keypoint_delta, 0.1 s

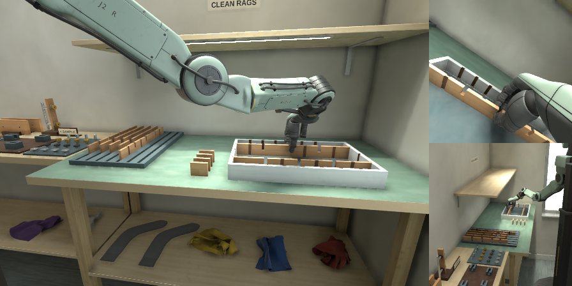R 281 246 787, -3 99 17, 19 -16 97, 12, tips 19 40 149, 30 71 150, 9 72 150, -13 45 71. Base. Camera 295, 0 28 96, 100 2 0

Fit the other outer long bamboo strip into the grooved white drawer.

R499478501498500495500498503t500497500i500503500m500502500r500502505 B500500500
